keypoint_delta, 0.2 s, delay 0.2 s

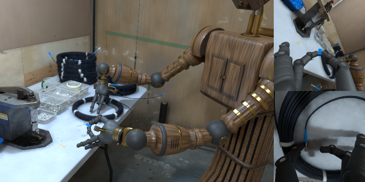R -160 617 1300, 1 100 4, -35 4 -94, 43, tips 0 -53 144, 23 99 133, 0 9 124, -23 98 133. L -151 502 852, -79 17 59, 25 -79 56, 3, tips 0 13 144, 23 -86 142, 0 -8 146, -23 -86 142. Camera 1381, 3 36 93, 100 -7 0

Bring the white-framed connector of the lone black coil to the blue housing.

R498514504481503448514497529t500537490i500491507m500490496r500491507 L497502500499504498501497503t500488494i500499500m500521489r500499500
